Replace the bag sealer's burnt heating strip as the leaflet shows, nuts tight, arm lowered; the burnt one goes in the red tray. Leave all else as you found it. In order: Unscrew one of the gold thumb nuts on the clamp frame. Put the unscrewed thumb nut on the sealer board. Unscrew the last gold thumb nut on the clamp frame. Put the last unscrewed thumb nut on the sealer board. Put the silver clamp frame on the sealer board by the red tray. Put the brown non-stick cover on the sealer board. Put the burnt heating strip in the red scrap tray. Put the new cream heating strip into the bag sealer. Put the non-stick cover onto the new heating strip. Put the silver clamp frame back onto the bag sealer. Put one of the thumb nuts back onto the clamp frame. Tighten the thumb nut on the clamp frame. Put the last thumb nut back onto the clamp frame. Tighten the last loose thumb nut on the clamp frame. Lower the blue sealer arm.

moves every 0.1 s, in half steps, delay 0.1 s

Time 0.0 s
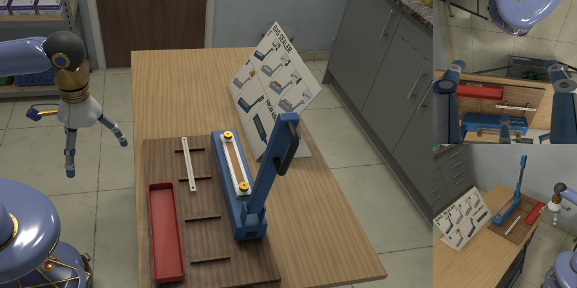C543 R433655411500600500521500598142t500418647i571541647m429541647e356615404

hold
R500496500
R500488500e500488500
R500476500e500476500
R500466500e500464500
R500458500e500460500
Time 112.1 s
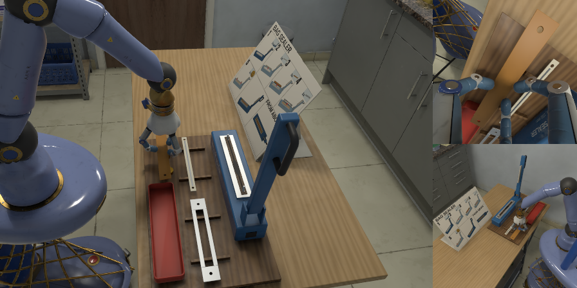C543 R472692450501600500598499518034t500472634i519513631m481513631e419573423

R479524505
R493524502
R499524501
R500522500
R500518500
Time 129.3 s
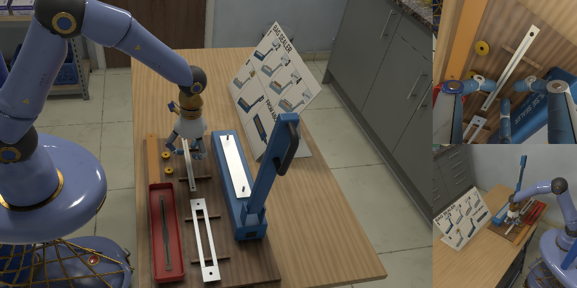C543 R492691446500600500598500518032t500476632i520512633m480512632e432579423

R501520499
R501528499
R501528499
R500524500
R500518500501500499500
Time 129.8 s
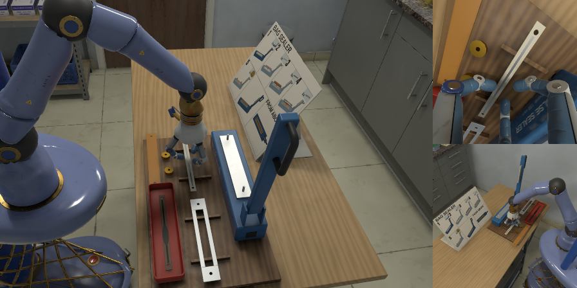C543 R493696446500600499598500518032t500476632i520512633m480512632e435581424

R499514499
R499512499
R500508500
hold
hold
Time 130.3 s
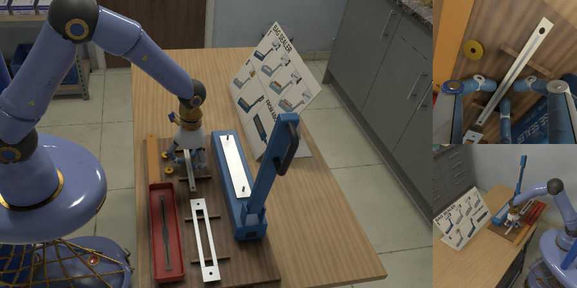C543 R493700446500600500598500518032t500476632i520512633m480512632e437583425

hold
Rt500505500i495497500m504497500
Rt500511500i491494500m509495500
Rt500502499i498498498m503498498
Rt500499500i499499500m501499500
Ri497498500m504497500
Rt500501499i497498499m503498499
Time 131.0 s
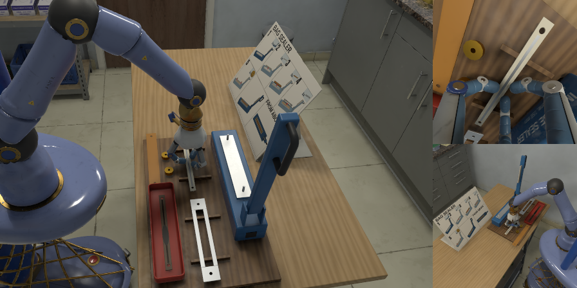C543 R493700446500600500598500518021t500481632i516509632m484509632e437582425

Rt500503499i496498498m503498498
Rt500503499i497498498m502499498
hold
Rt500503499
hold
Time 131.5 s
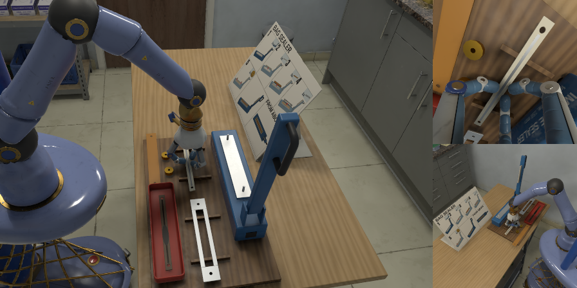C543 R493700446500600500598500518016t500481632i512508631m487508631e437582425

hold
hold
hold
R500498500
R500494500
R500490500
